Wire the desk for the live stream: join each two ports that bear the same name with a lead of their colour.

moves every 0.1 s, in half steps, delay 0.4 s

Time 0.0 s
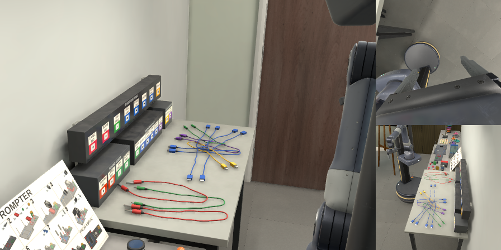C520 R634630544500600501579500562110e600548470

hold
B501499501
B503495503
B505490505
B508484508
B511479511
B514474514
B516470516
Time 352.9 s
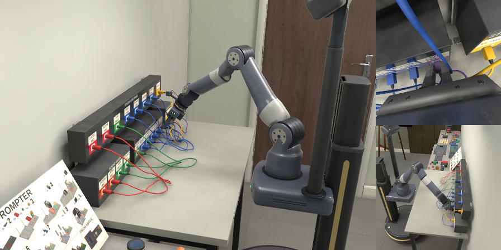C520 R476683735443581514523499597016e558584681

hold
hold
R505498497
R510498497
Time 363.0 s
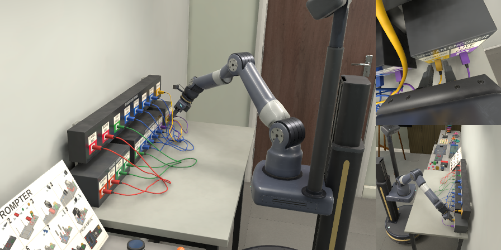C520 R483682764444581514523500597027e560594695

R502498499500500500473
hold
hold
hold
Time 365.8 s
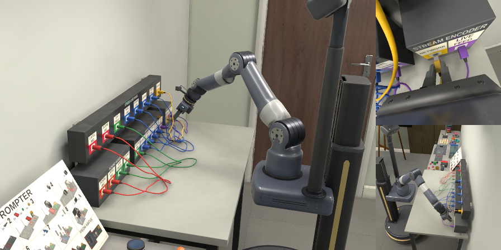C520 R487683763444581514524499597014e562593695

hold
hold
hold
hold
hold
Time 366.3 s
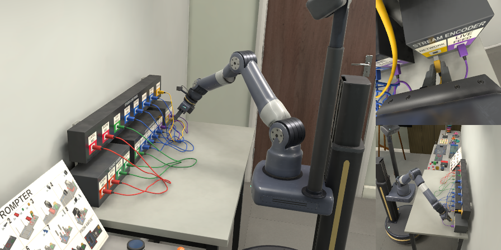C520 R488683763443581514524499597014e563592695

R498500501499498498500
R496500502
R492500502
R490498503
R486498503
R484498504
R483498502
R481500503
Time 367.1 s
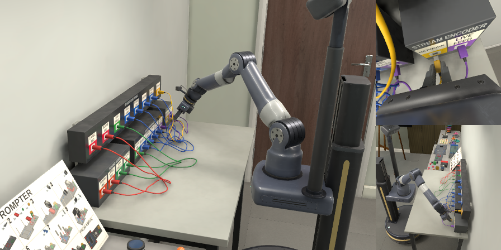C520 R487683763444582513523500597014e562593695

R480500504501500502500
R478500505502500504500
R473500508503500505500
R466500509504500507500
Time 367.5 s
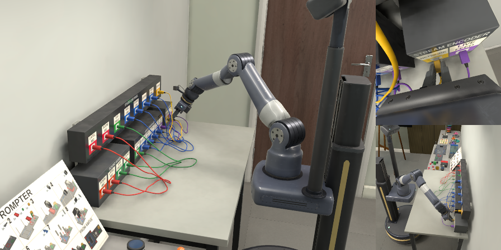C520 R483683764444582513523500597014e560595696

R466500509
hold
hold
R479500507502500504500
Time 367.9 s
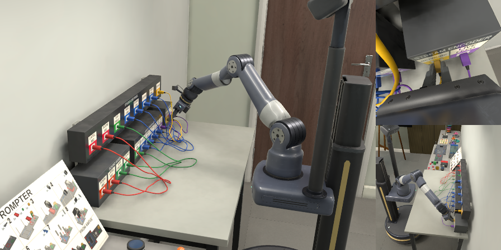C520 R482683764444582513523500597014e559596696

R490498503500500500500
R496500500
R497500499
R497500499
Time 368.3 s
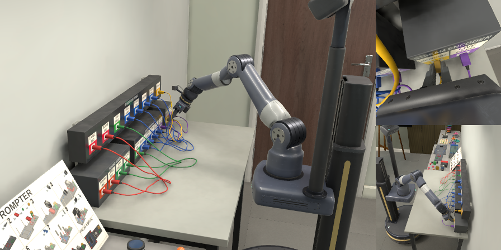C520 R482683764444582513523500597014e559596697

R499500498
hold
hold
R502498499
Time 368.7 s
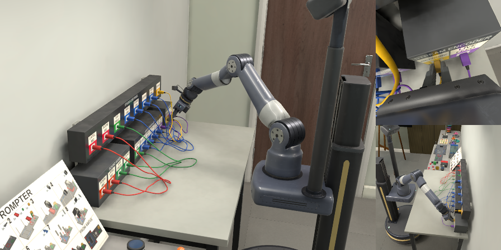C520 R482683764444582513523500597014e559596696

R504498498
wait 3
R505498497
R508498498
hold
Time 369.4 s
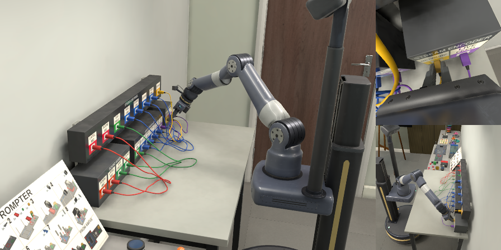C520 R482683764444582513523500597014e560595696

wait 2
R508498498
R510498497
R518498495
R524498494
R524498494
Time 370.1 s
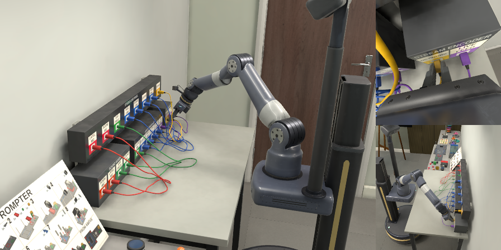C520 R483683764444582513523500597014e560595696

R518498495
R511498496502500499500
hold
hold
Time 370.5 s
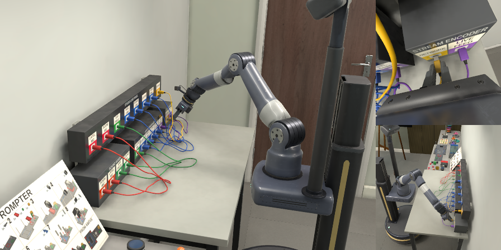C520 R486683763444582513523500597014e562594696

hold
hold
hold
hold
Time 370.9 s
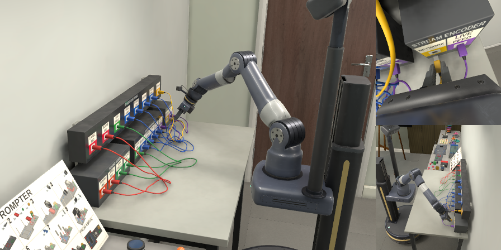C520 R488683763444582514523499597014e563592695

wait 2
R498498501
R496498500
R492500502
R489498501
R486498503
R484498504
R483500502
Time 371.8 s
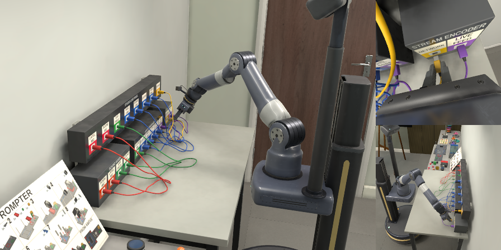C520 R487683763444582514523499597014e562593695

R482500505501502502500
R481500503
R480500504500500504500
R474500507501500506500
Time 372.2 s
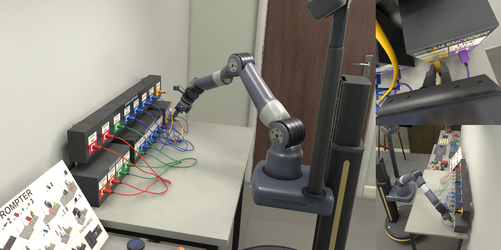C520 R484683764444582513522499597014e561594696

R469500510504500507500
R468498508
hold
hold
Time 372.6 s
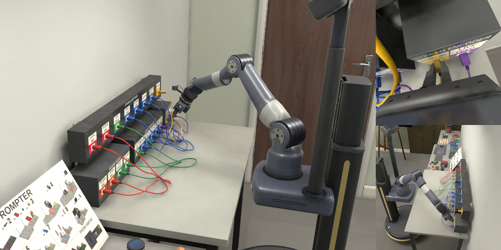C520 R482683764444582513523500597014e559596696

R481498506502500504500
R490498503501500502500
R496498500501500502500
R497500499
R499500498
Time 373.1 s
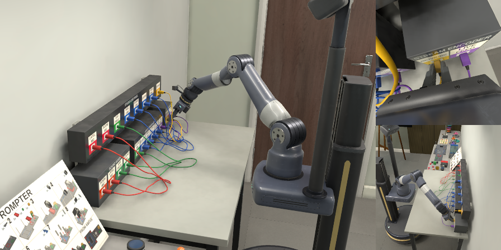C520 R482683764444582513523500597014e559596697

hold
R499498498
hold
hold
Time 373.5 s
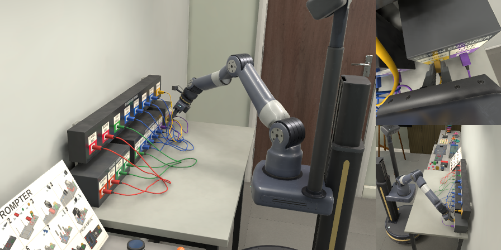C520 R482683764444582513523500597014e560596696

R501498497500500500512
hold
R502498499
hold
R504496500
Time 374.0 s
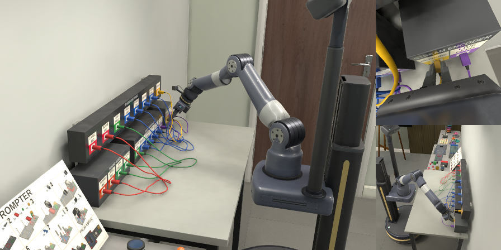C520 R482683764444582513523500597014e560595696

R508490498
R513482495
R517476493
R516476496
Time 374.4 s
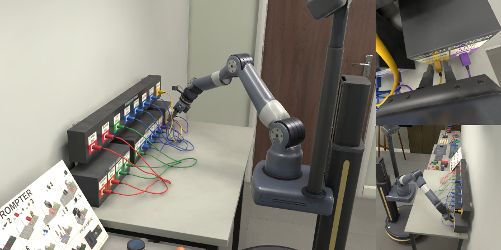C520 R482683764444582513523500597026e560595696

R511482496
R507492496
hold
hold
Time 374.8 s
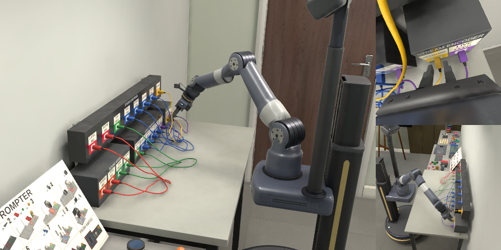C520 R485679763444582513523500597026e562593695

R505490497
R513482495
R523472492
R532462487
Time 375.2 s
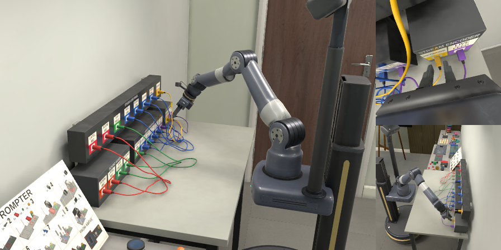C520 R486678763444582513523500597026e563591694

R536450483
R535448476
R532448467
R525452459
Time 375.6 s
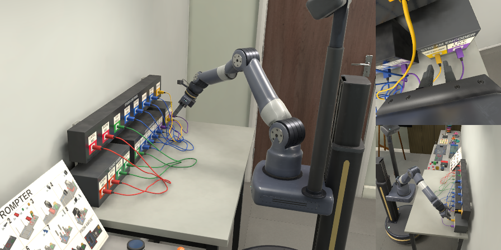C520 R490673762444582513523500597026e565588693

R513460452
R501468443
R493478438
R489482433
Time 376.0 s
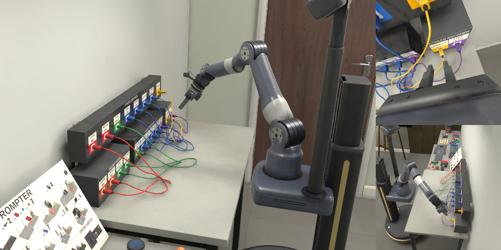C520 R497662756444581514523500597026e572580686

R483488436
R477492437
R468494442
R459498450
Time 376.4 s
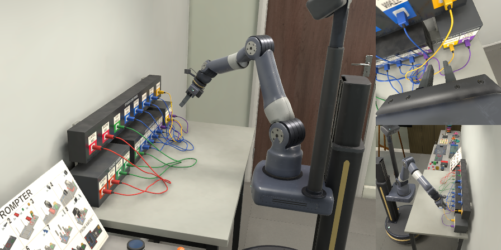C520 R497657745444581514523500597026e576572676

R447506474
R441514496
R441522514
R450532521
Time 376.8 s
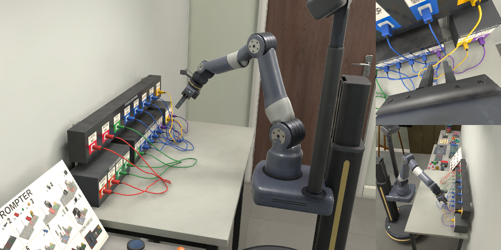C520 R491655731444582514523500597026e576569668

R467546523
R485554522
R499556519
R503556514
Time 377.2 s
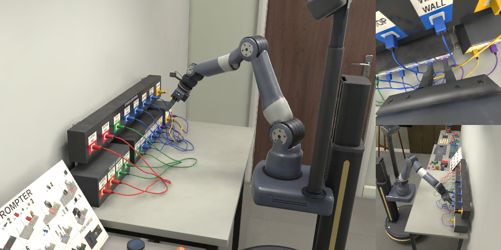C520 R479659730444582513523500597026e569573670

R504548507
R504538503
R503524501
R502514499
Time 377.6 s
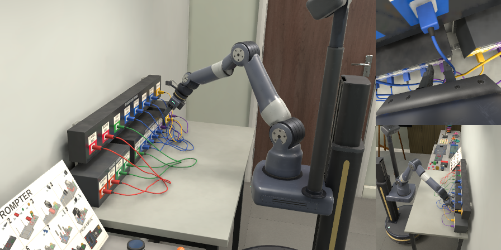C520 R475671735444582513523500597026e562579677

hold
hold
hold
hold
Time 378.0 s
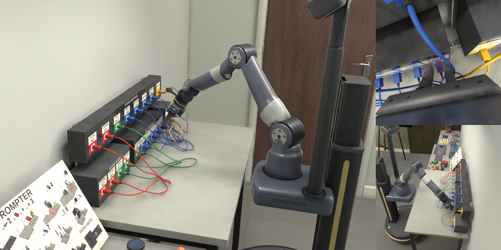C520 R475678735444582513523500597026e559583680

hold
R500508500501498502500
R498518501502498504500
R500522500
R502518499
R502512499
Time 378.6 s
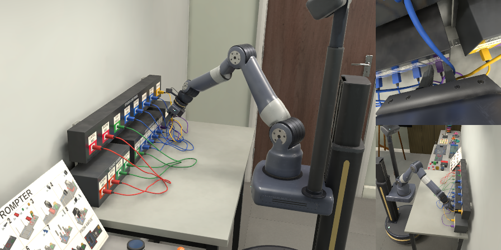C520 R475679735444582513523500597026e559583680

R502508499
hold
hold
R502500499500500500474
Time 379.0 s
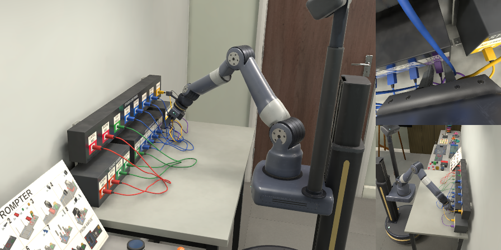C520 R475683736442581513522500598026e558585681

hold
hold
hold
hold
